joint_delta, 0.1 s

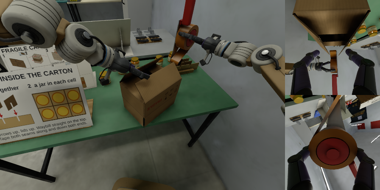R joints 75 18 -43 44 -35 18 -19, 713 -105 326, 64 77 0, -69 58 42, 99, tips 0 -57 146, 0 58 147. L joints 115 37 -95 119 -52 -15 44, 485 86 272, 59 -49 -65, 64 77 0, 72, tips 0 45 146, 0 -44 147. Torso joints 428. Base. Camera 109 13 538, 68 11 -72, 16 -99 0

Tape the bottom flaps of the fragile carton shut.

R466497500507521508484485t500526499i500458496 L462498466505543450471501t500500500i500500500 B500500500
